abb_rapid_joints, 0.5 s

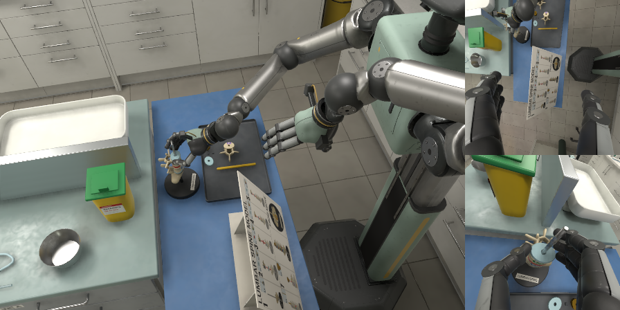R joints 46 30 -66 89 -6 -63 146, 733 -141 200, 80 -10 -59, 11 -94 31, 35, tips 0 -27 145, 23 26 146, 0 25 147, -23 29 147. L joints 1 142 34 138 -34 38 -172, 393 147 541, 25 -26 -93, -97 -4 -25, 126, tips 0 76 145, 23 -74 147, 0 -74 147, -23 -74 147. Torso joints 934. Base. Camera 572 718 1274, -3 -61 -79, -99 10 -4
T_ROB_R: MoveAbsJ [46.0,30.2,-66.4,89.0,-5.5,-63.3,145.8], vmax, fine, tool0;
T_ROB_R: g_MoveTo 35.0;
T_ROB_R: Set_thumb [0.0,-27.4,145.0];
T_ROB_R: Set_index [23.0,26.3,146.3];
T_ROB_R: Set_middle [0.0,25.4,146.6];
T_ROB_R: Set_ring [-23.0,29.1,147.0];
T_ROB_L: MoveAbsJ [0.6,142.1,34.5,137.6,-34.3,37.6,-172.3], vmax, fine, tool0;
T_ROB_L: g_MoveTo 126.1;
T_ROB_L: Set_thumb [0.0,75.8,144.9];
T_ROB_L: Set_index [23.0,-74.1,146.5];
T_ROB_L: Set_middle [0.0,-74.1,146.5];
T_ROB_L: Set_ring [-23.0,-74.1,146.5];
Set_torso [933.8];
Set_base [0.0,0.0,0.0];

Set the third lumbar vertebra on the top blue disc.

T_ROB_R: g_MoveTo 48.2;
T_ROB_R: Set_thumb [0.0,-34.0,145.1];
T_ROB_R: Set_index [23.0,31.1,146.4];
T_ROB_R: Set_middle [0.0,31.8,146.6];
T_ROB_R: Set_ring [-23.0,33.1,147.1];
Set_base [0.1,0.1,0.0];
